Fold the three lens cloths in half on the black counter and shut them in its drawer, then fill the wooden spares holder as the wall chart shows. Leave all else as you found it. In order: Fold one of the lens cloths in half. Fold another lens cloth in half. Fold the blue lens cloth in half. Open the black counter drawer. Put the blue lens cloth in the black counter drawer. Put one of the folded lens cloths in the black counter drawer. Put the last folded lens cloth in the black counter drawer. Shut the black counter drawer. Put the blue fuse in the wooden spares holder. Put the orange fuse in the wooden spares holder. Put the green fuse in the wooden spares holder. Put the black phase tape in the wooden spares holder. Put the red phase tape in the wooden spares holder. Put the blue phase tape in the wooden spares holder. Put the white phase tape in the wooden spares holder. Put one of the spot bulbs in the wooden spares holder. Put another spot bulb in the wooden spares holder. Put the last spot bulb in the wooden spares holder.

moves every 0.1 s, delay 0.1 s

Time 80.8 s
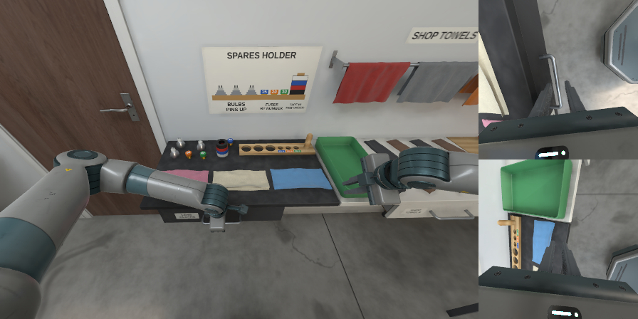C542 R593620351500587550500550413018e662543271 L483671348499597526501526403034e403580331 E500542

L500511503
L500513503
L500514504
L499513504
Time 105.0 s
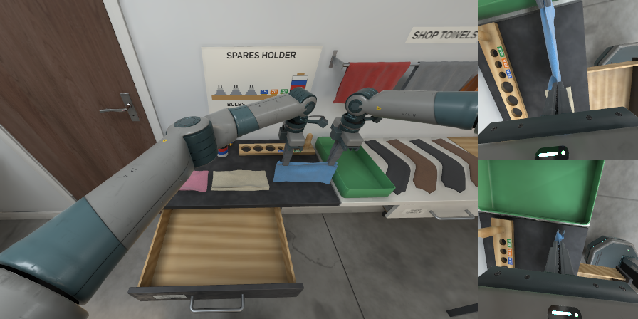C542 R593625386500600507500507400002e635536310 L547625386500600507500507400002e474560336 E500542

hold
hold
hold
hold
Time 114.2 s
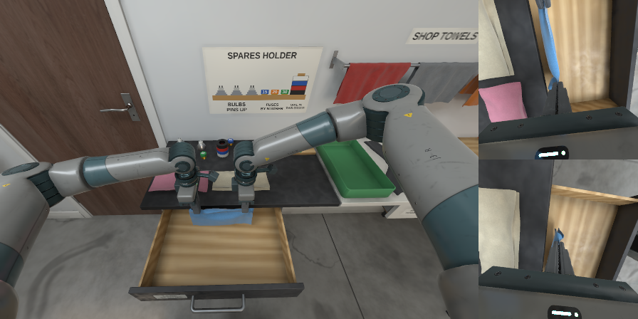C542 R507651349501600500502500400002e582545340 L462651348500600500502500400002e382581319 E500542

R501520495502500500500 L500520495502500500500e500509497
R501520491503500500500e496512502 L500521492503500500500
R501520487504500500500e496510502 L501519488504500500500
R501519485504500500500 L501519485504500500500
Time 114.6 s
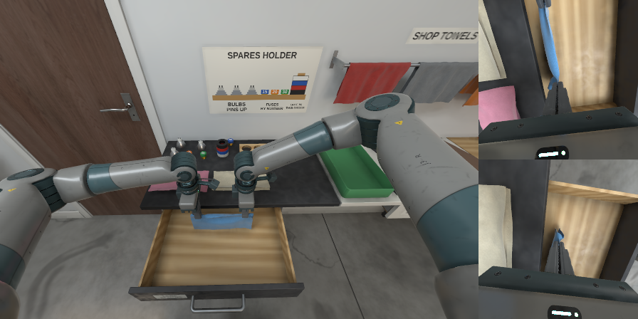C542 R507658347501600501501501400002e581550340 L462658346500600501502501400002e382584318 E500542

R501518483504500501500 L501518483504500500500
R501517483504500500500 L500517483504500500500
R501517483505500500500 L500516483505500500500
R501516483505500500500 L501516483505500500500
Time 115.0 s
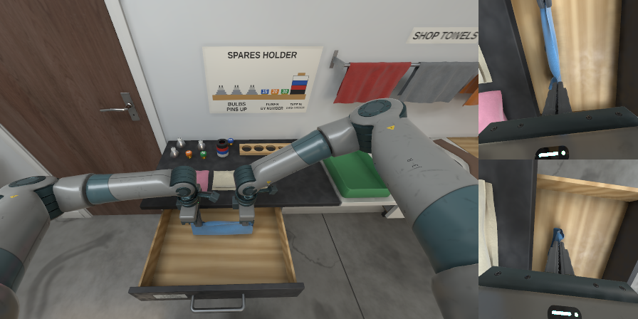C542 R508665342500600506501506400002e580553340 L462665342500600506502506400002e381588315 E500542

R501515483505500500500 L501515483505500500500
R501515481505500500500 L501515482505500501500
R501515482505500500500 L501515481505500501500
R501515481505500500500 L501514481505500500500
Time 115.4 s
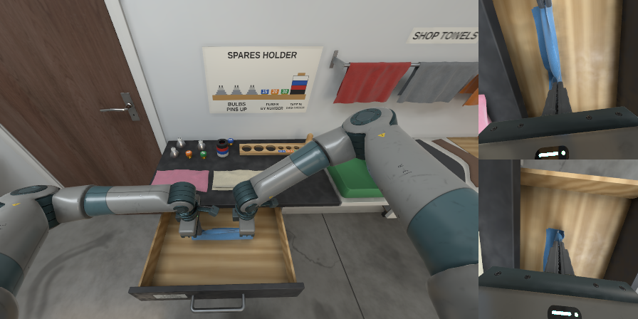C542 R508670337501599512501512401002e578558340 L462670336500599512502512401002e380593312 E500542

R501514481505500500500 L501514481505500500500
R501514480505500500500 L500514481505500500500
R501513481504500500500e492518498 L500513481504500500500
R501513481504500500500e493518498 L501513480504500500500
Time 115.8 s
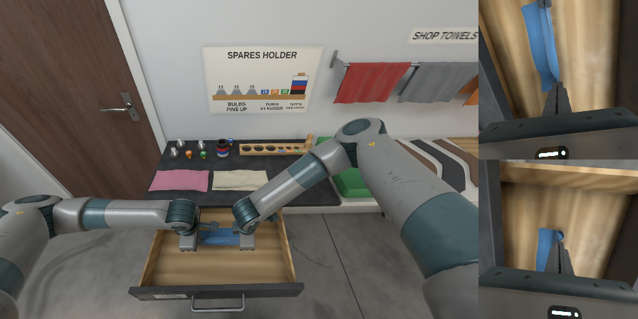C542 R508675330501598518501518402002e576565340 L462676330500598518502518402002e379598309 E500542

R501512482504500500500e493517498 L501512481504500501500
R501511482504500500500e493517498 L501511482504500501500
R501509484504500500500e494515498 L501509484
R501508486e495513498 L501508486503500500500
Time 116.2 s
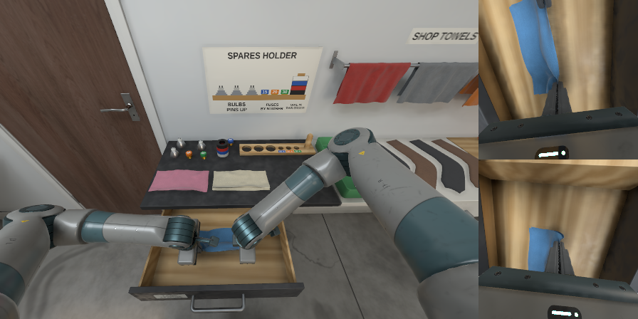C542 R508680324501598522501522402002e574571339 L462680324500597522502522403002e379603305 E500542

R501506488502500500500e496511498 L501506489
R501505491502500500500e497510498 L500505490502500500500
R501503493e498506499 L500503493
R501502495
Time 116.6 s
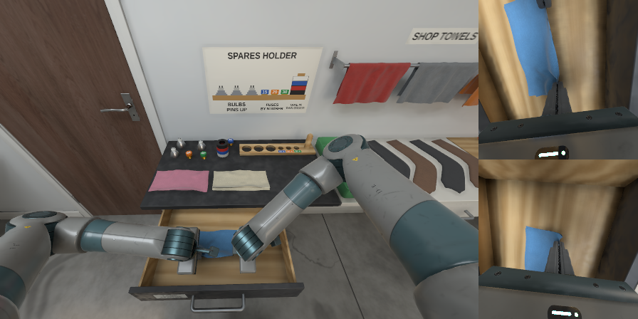C542 R508683321501597525501525403002e572576339 L463683320500597525502525403002e379606303 E500542

hold
L500500498
hold
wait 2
R501499499500500500516 L501499499501500500516
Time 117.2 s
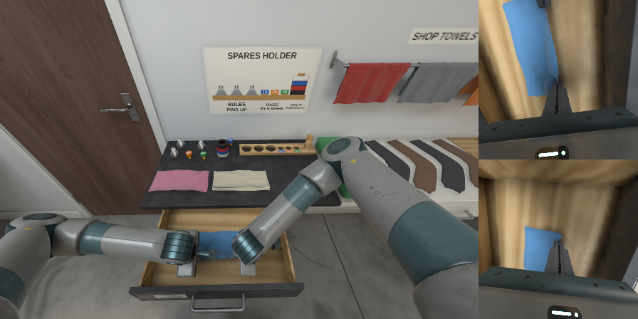C542 R508684319500597525501525403002e572577339 L462684319500597525502525403002e379607302 E500542

hold
hold
hold
hold
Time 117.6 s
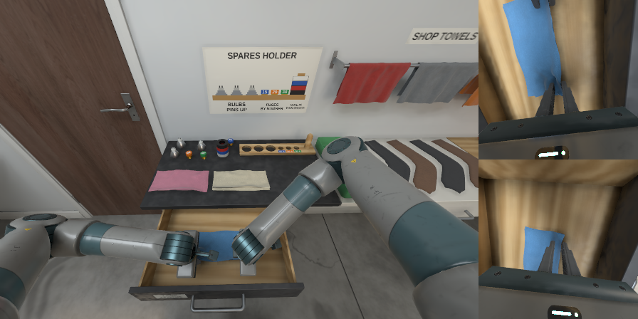C542 R508683319501597525501525403018e572577339 L463684319500597526502526403018e379607302 E500542

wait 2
R500499499 L500498499
R500497498 L500497498
R500496496 L500495497
R501494495 L501494495
R501494494 L501493494
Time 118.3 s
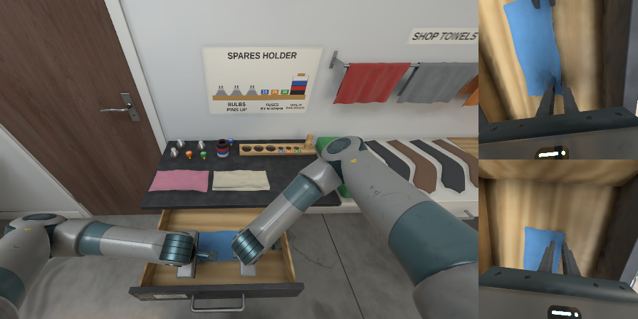C542 R508683319500597525501525403018e572576339 L462683318500597526502526403018e379607302 E500542

R501493494 L501493494
R500493494 L500493494
R500493494 L500493495
R501495495 L501494495
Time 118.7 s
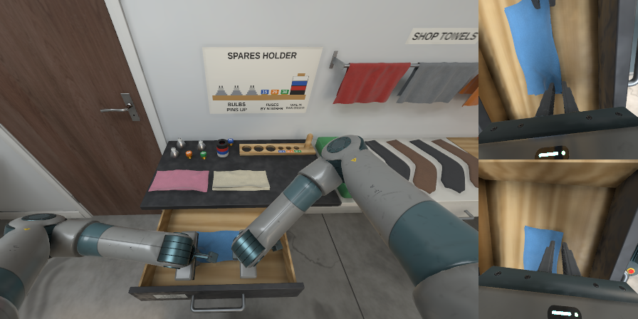C542 R508681317500597525501525403018e571576339 L462681316500597526502526403018e379607302 E500542

R501496496 L501496496
L501497497
hold
hold
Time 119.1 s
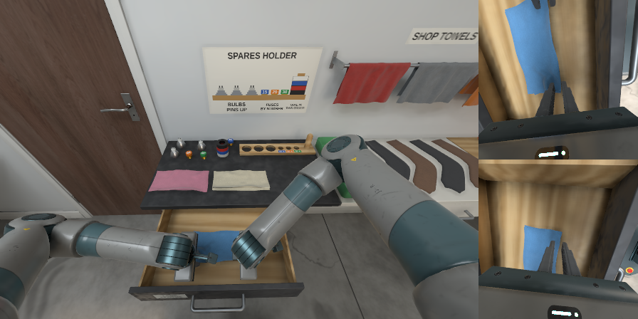C542 R508680316500597525501525403018e571575339 L463680315500597526502526403018e379607302 E500542

hold
L500496501
L499492504
L498486510
L497483514499500501500
L496485519
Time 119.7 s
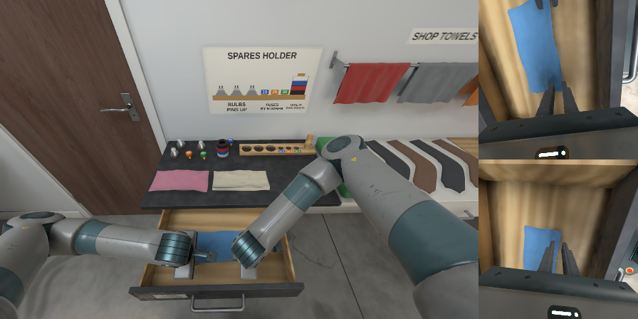C542 R508680316501597525501525403018e571575339 L462678317500597526502526403018e378605303 E500542

L496490521
L496496522499500500500
L496500522498500500500e497487507
L496503524498500500500
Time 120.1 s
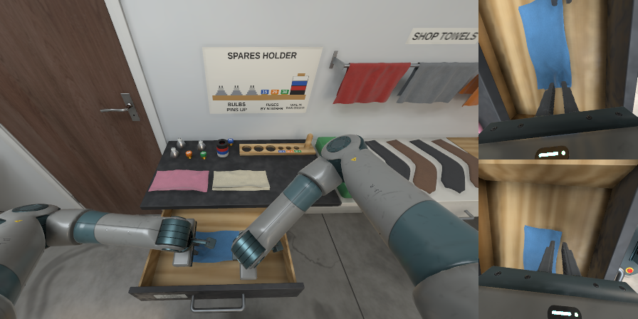C542 R508680316501597525501525403018e571575339 L461674324499597525501525403018e377601305 E500542

L496506525498500500500
L497511525498500500500
L497513525498500500500
L498514520
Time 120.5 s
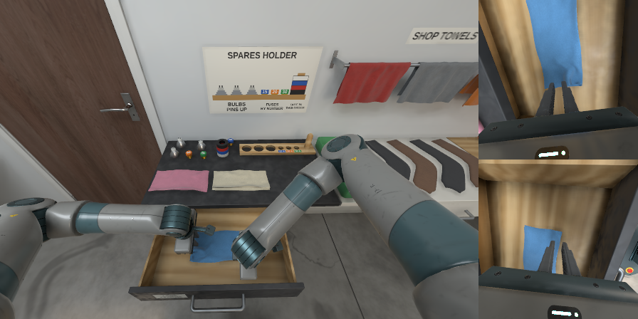C542 R508679316501597525501525403018e571575339 L459676332499598522501522402018e377597307 E500542

L498511515
L500507508
L500502503500500500500
L501500500
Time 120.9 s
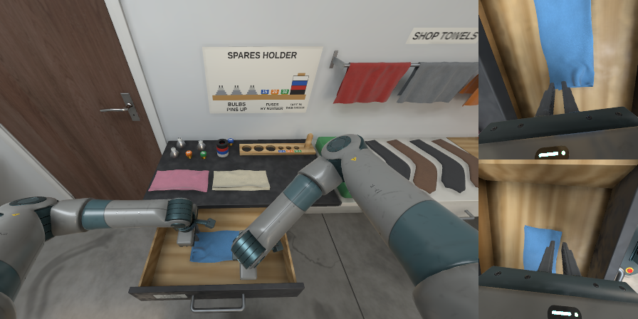C542 R508679316501597525501525403018e571575339 L458680338499598521501521402018e378597308 E500542

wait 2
L501500499
L501502499
L501503499
L500504500
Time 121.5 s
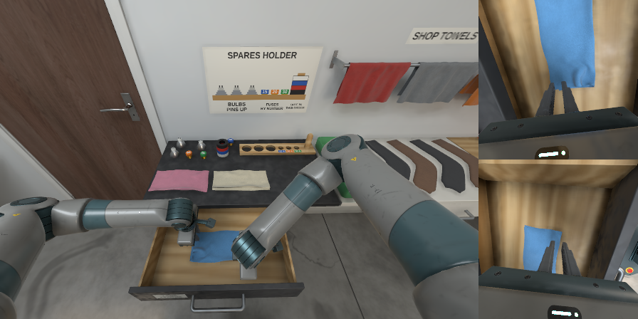C542 R508679316501597525501525403018e571575339 L458681338499598521501521402018e378598308 E500542

L500504500
L500504500
L501504499
L501504500
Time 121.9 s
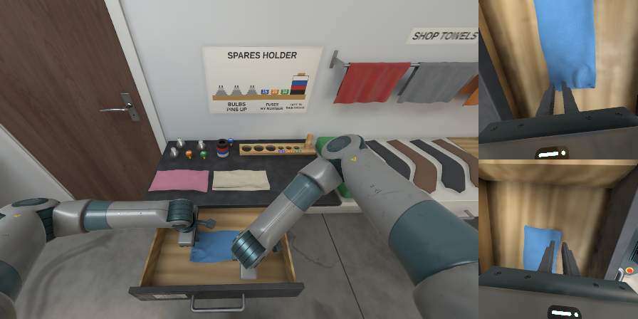C542 R508679316501597525501525403018e571575339 L458682339499598520501520402018e378598307 E500542

L500504500
L500504500
L500504499
L501504499
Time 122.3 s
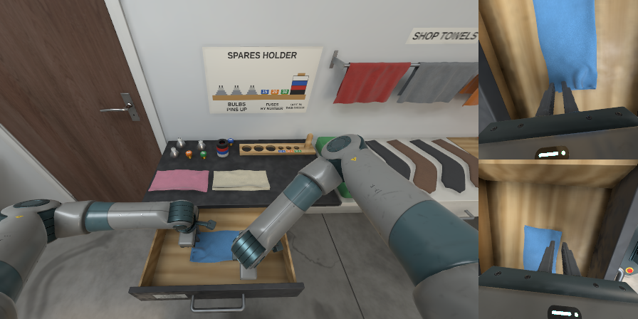C542 R508679316501597525501525403018e571575339 L458684339499598520501520402018e378599307 E500542

L501504499
L501504500
L501504500
L501499499
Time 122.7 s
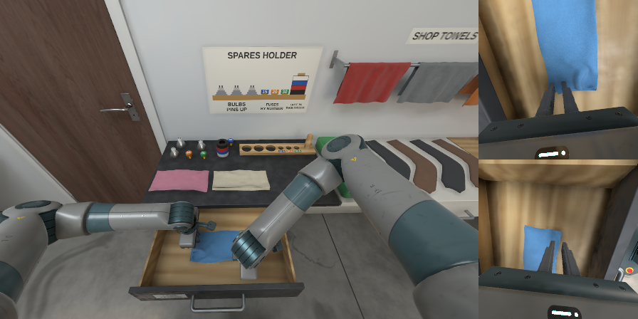C542 R508679316501597525501525403018e571575339 L458686339499598520501521402018e378600307 E500542

hold
hold
hold
hold
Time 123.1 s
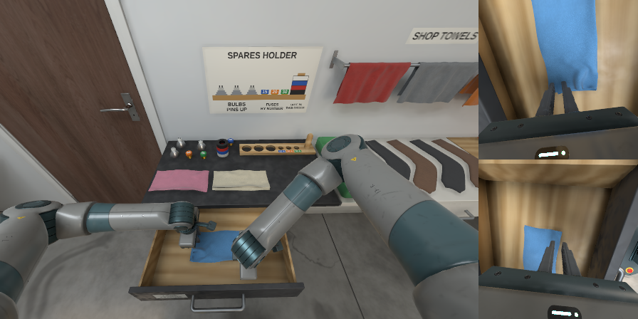C542 R508679316501597525501525403018e571575339 L458685339499598520501520402018e379600307 E500542

hold
L500499500
L500499502
L500499504
L501499505
L501499505
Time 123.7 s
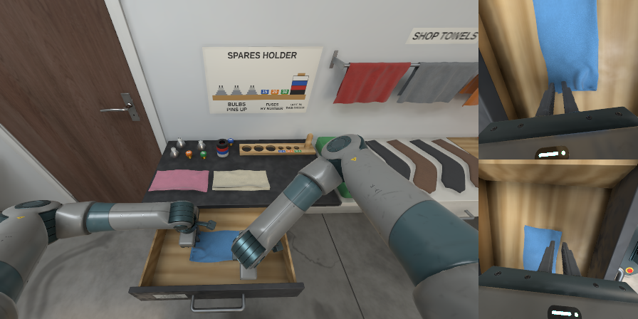C542 R508679316501597525501525403018e571575339 L458685340499598520501520402018e378600307 E500542

L501499505
L500499505
L500499505
L500498505
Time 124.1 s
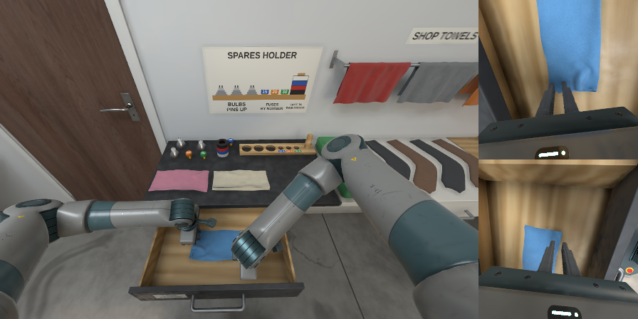C542 R508679316501597525501525403018e571575339 L458685342499598520501520402018e379599308 E500542

L501499505
L501499505
L501499505
L500499505
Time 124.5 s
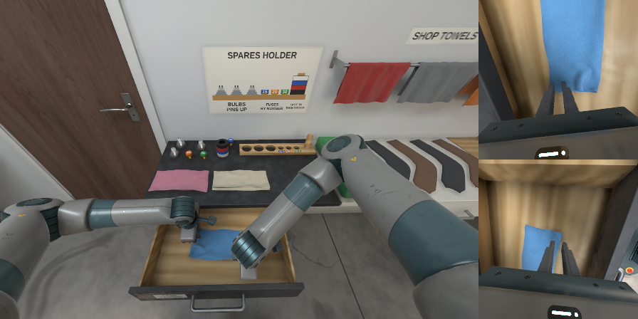C542 R508679316501597525501525403018e571575339 L458685343499598520501520402018e379599308 E500542

hold
hold
hold
L501497499500500500495
L501494499
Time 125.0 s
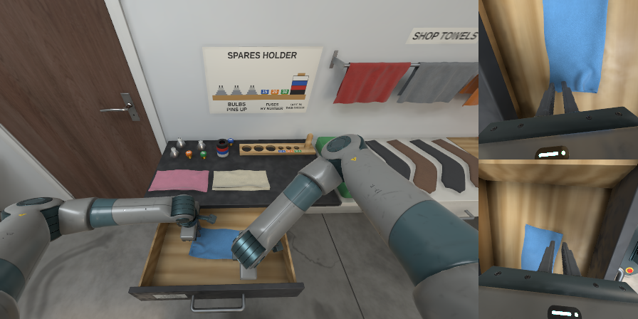C542 R508679316501597525501525403018e571575339 L458685345499598520501520402018e380599308 E500542

L501488499500500500496
L501484498
L500484496
L500487493499500500500
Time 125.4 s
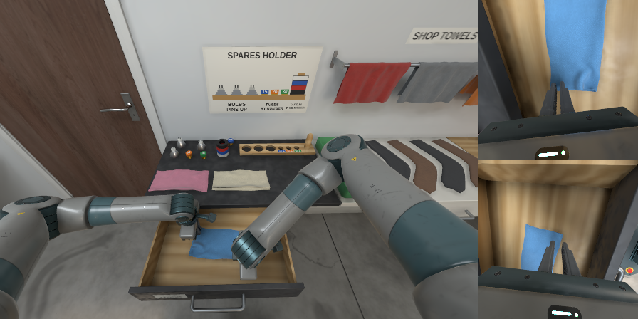C542 R508679316501597525501525403018e571575339 L458682345499598520501520402009e379598309 E500542

L501490488498500500500
L501492484497500500500
L502494480497500500503
L502495476497500500503
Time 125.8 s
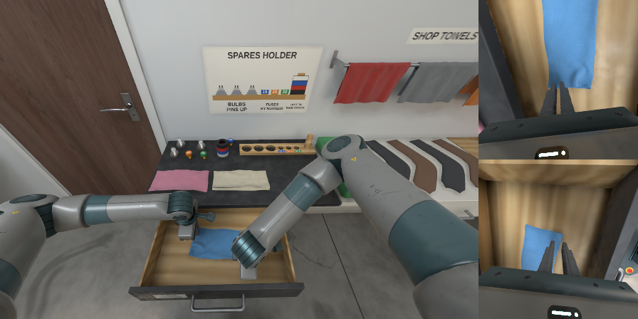C542 R508679316501597525501525403018e571575339 L458679341500598519501519402009e378596309 E500542

L502496474497500500496
L502497474497500500500
L502499476496500500500
L501502478496500500500
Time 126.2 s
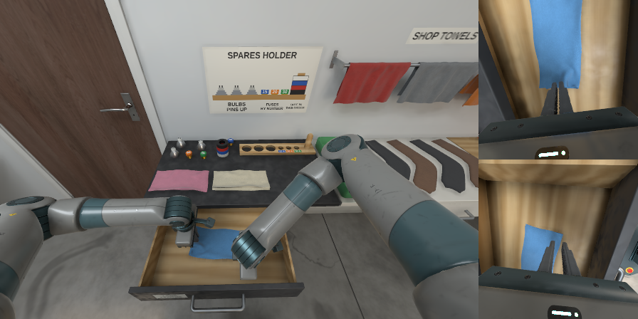C542 R508679316500597525501525403018e571575339 L459677333500599515501515401005e377597307 E500542

L501505480496500500500
L501506482496500500500
L501506486
L501505490498500500500
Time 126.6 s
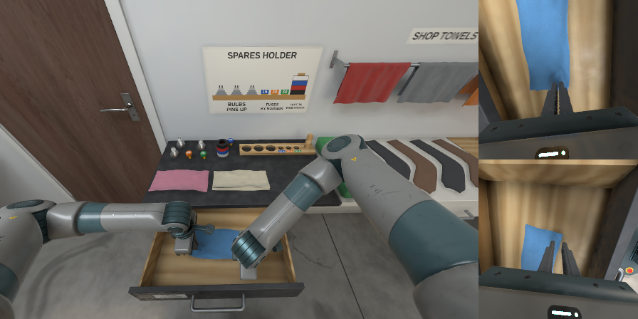C542 R508679316501597525501525403018e571575339 L459679327500599511501511401005e376598306 E500542

hold
hold
hold
L500499499
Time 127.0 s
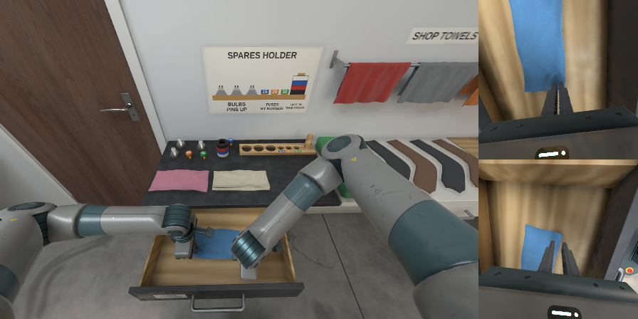C542 R508679316501597525501525403018e571575339 L459680324500600509501509400005e376599305 E500542

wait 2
L501500499
L501501499
L501503499
L501504500
L501504500
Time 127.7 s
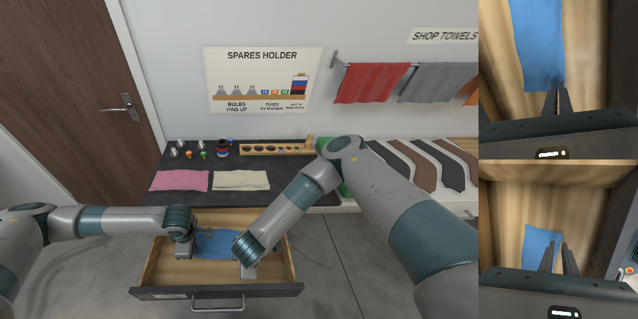C542 R508679316501597525501525403018e571575339 L459681324500600509502509400005e377600305 E500542

L501504499
L500504499
L500504499
L501504499
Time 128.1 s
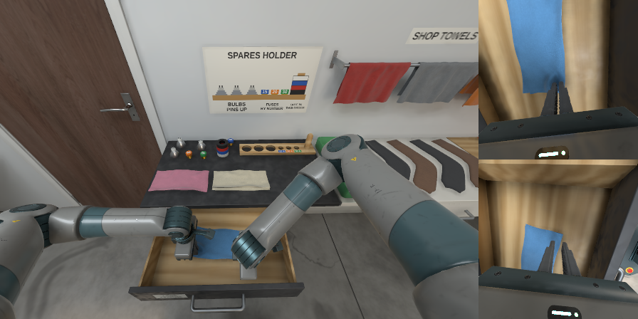C542 R508679316501597525501525403018e571575339 L459683324500600509502509400005e377601305 E500542

L501504499
L501504499
L501504499
L501504499
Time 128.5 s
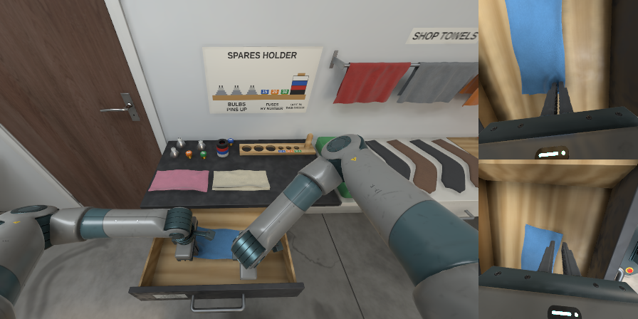C542 R508679316500597525501525403018e571575339 L459685324500600509502509400005e377601305 E500542

L500503499
L500503500
L500504500
hold
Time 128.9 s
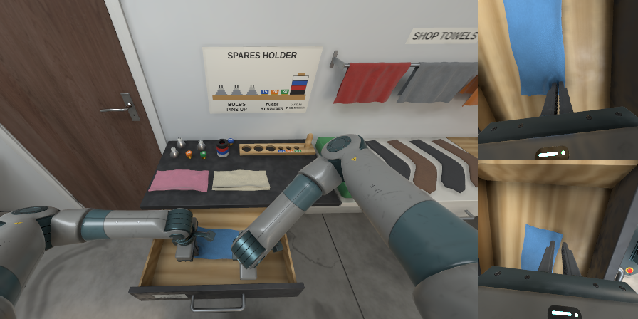C542 R508679316501597525501525403018e571575339 L459686324500600509502509400005e377602304 E500542

hold
L501499499
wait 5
L501500500500500500540
L501499501500500500540
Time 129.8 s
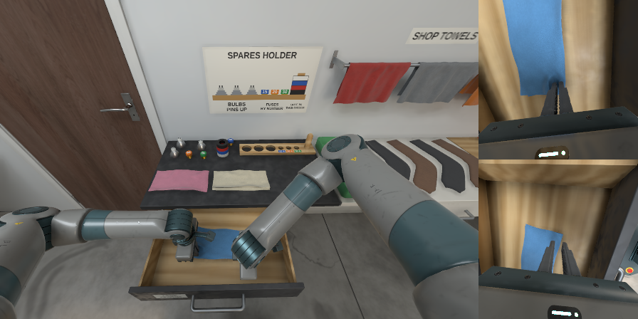C542 R508679316501597525501525403018e571575339 L459686324500600509502509400005e377602304 E500542

L501499502500500500540
L500500503
L500500503
L500500504
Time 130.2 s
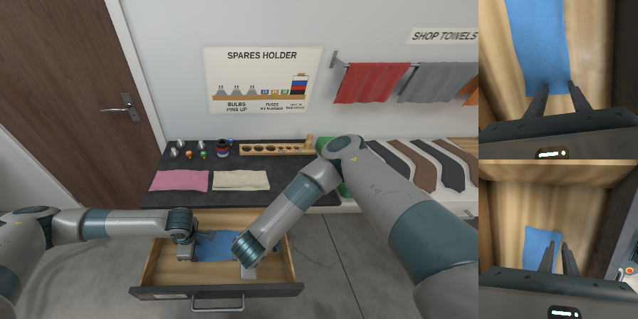C542 R508679316500597525501525403018e571575339 L459686325500600509501509400050e377602305 E500542

L500500503
hold
hold
hold
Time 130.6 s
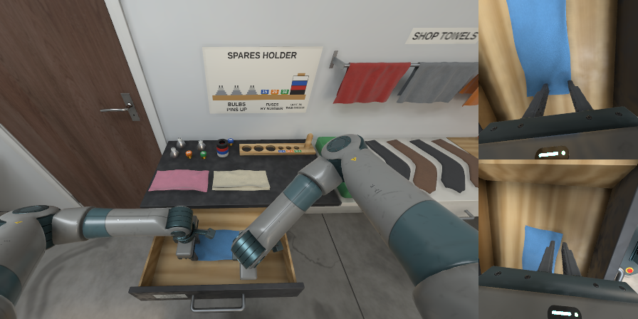C542 R508679316500597525501525403018e571575339 L459686326500600509501509400050e377602305 E500542

L500500502500499500538
L500500506
L500500510
L501500511
L501500511
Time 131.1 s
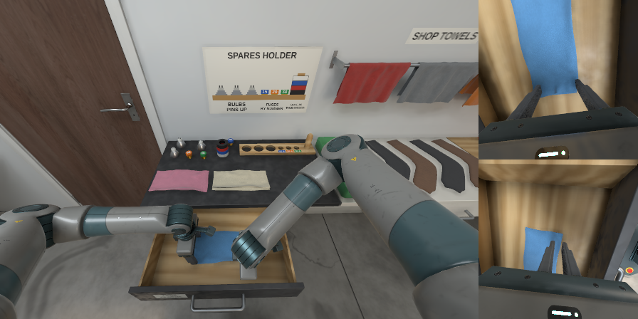C542 R508679316500597525501525403018e571575339 L459686328500600508502508400089e378601305 E500542

L500500508
L500500504
hold
hold
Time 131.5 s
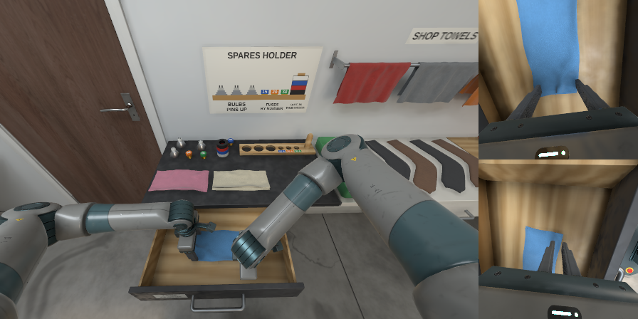C542 R508679316500597525501525403018e571575339 L459686330500600508502508400089e378601306 E500542

L500498500
L500496500
L500495500
L501494500
L501495500
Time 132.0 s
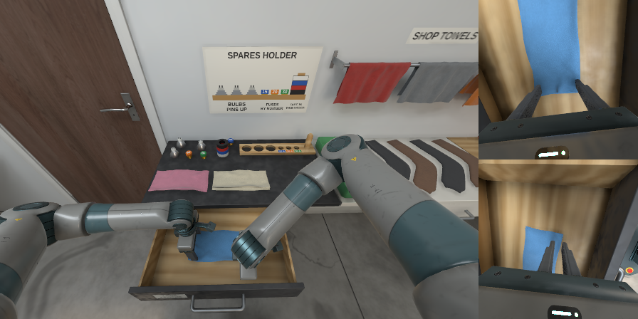C542 R508679316501597525501525403018e571575339 L459685331500600508502508400088e378600306 E500542

hold
hold
hold
L500499498499500500495
L500499497497501500500
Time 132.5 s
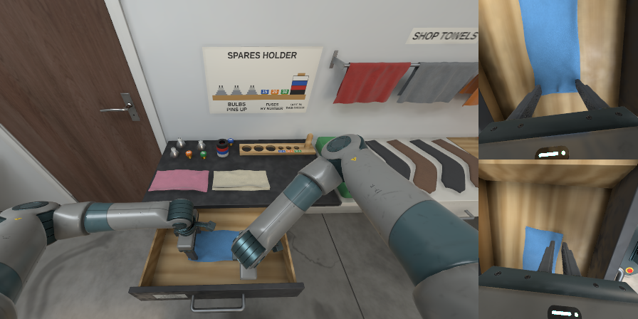C542 R508679316501597525501525403018e571575339 L459684331500600509502508400088e378600306 E500542

L500499497496501500495
L500499497495501500500
L500499496495500501495
L500499496495500501500
